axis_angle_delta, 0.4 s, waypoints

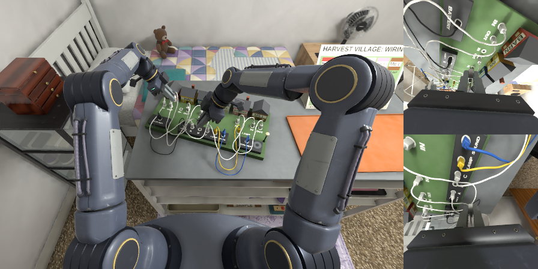R 492 7 142, -7 51 -86, -99 -13 0, 11. L 635 128 148, -1 -52 -86, 100 -2 0, 11. Base. Head 0 54. Camera 37 0 698, 58 0 -81, 0 -100 0

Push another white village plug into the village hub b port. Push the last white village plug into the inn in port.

right position: 4.0 -0.7 -2.8; rotation: -0.22 -0.46 -0.86 0.2; gripper: 0.0
left position: 3.7 -1.2 -2.8; rotation: 0.00 -0.03 1.00 12.8; gripper: 0.0
base: 0.0 0.0 0.0
